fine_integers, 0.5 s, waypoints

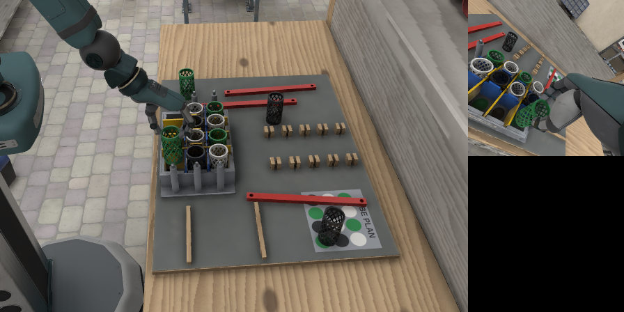R 436 -127 178, 1 -3 -100, 95 -32 1, 39, tips 15 18 124, 24 72 125, 7 73 125. Base. Camera 372 -868 843, 19 67 -71, 97 -26 2
43620,-12749,17788,25339,18118,-177,3902,1497,1806,12425,2351,7153,12538,654,7262,12533,0,0,0

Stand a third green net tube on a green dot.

43940,-12426,16102,25259,18225,-169,2408,1397,2606,12325,2298,6773,12478,651,6841,12426,4,0,-5
